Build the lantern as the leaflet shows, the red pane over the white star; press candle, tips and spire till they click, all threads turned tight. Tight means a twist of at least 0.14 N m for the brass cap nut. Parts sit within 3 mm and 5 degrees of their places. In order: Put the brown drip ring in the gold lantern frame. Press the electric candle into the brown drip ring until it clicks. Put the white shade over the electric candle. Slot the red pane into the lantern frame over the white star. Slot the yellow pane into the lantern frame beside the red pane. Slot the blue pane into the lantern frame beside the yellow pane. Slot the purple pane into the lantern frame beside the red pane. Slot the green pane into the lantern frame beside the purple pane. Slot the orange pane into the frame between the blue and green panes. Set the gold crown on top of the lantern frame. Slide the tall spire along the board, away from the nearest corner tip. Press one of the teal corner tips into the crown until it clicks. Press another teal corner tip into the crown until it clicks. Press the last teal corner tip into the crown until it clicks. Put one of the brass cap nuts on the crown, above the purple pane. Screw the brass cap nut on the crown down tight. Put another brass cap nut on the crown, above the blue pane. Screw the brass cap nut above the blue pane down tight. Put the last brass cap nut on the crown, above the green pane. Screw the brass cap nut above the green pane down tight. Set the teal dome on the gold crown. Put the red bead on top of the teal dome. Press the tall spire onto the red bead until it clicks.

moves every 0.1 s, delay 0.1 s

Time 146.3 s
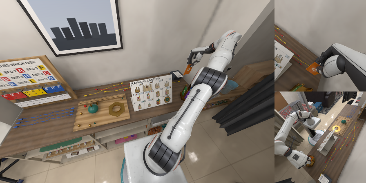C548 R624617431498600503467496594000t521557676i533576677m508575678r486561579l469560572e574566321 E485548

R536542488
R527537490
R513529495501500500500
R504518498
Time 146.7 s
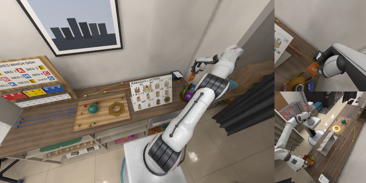C548 R638635427498600504466495594000t521557676i533576677m508575678r486561579l469560572e582575321 E485548

R500507499
hold
hold
hold
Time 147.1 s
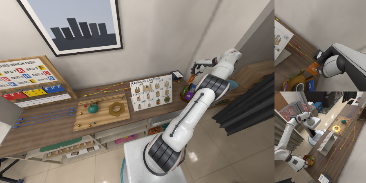C548 R639638427498600505466495594000t521557676i533576677m508575678r486561579l469560572e583576321 E485548

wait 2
R498498498
R497498498
hold
R499499498
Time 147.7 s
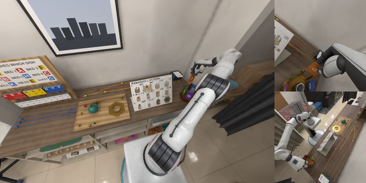C548 R638638427498600505466495594000t521557676i533576677m508575678r486561579l469560572e583575321 E485548

hold
R499499498
R499504497500499499500
R499510495500498498500
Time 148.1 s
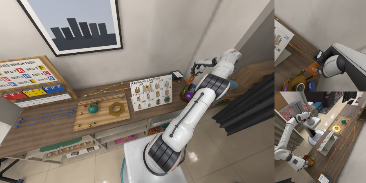C548 R638638426498600505466495594000t521557676i533576677m508575678r486561579l469560572e582574321 E485548

R499512495500498498500
R499509497
R499507499
R499506499
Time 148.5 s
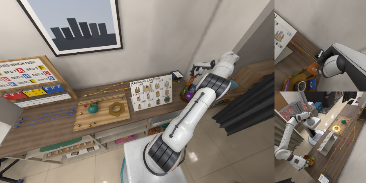C548 R638643425500600504464496593000t521557676i533576677m508575678r486561579l469560572e582573321 E485548

R499504499
hold
hold
hold
R499509498
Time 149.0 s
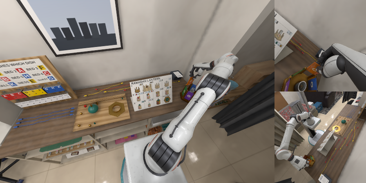C548 R638645425500600504464496593000t521557676i533576677m508575678r486561579l469560572e582574321 E485548

R499520498
R500527499t500522492i498489496m499487494
R500529500
R500530499
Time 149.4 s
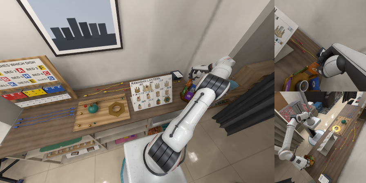C548 R638653425500600504464496593000t521557676i533576677m508575678r486561579l469560572e583575321 E485548

R499530499
R499525498
R500520498
R500515498
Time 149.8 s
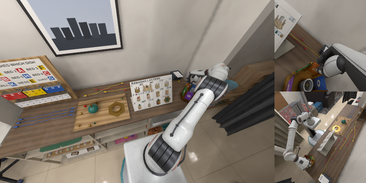C548 R638666425500600504464496593000t521557676i534576677m508575678r486561579l469560572e584579323 E485548

R500511498t500517494i498492497m500490495
R500505498t500506498i499497499m500497498
Rt500499500i500501500m500501500
Rt500499500i500501500
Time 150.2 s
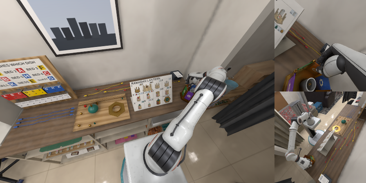C548 R638671426500600504464496593000t521557676i534576678m508576678r486561579l469560572e585580323 E485548

Rt500498500i500501500m500501500
Rt500498500i500502500m500502500
Rt500494500i500505500m499506500r500499502l500499502
Rt500494500i500508499m500508499
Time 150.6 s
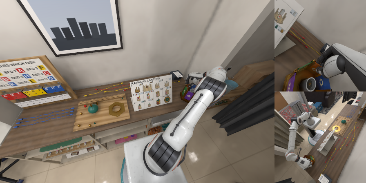C548 R639671425500600505464496593003t521555676i534579678m508579679r486561579l469560572e585580323 E485548

Rt500495500i500505500m501506499r500497508l501497507
Ri500502500m501502500r500498505l502496506
Rr500496506l501498507
Rr500497505l501500505
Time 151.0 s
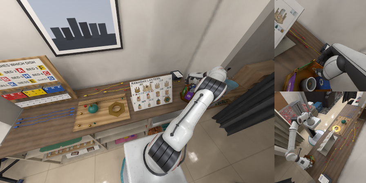C548 R639671425500600504464496593016t521548676i534586678m509586678r486558586l469556578e585580323 E485548

R499497499l500501504
R499490499r500500503l501500503
R499482499r500501502
R499473499
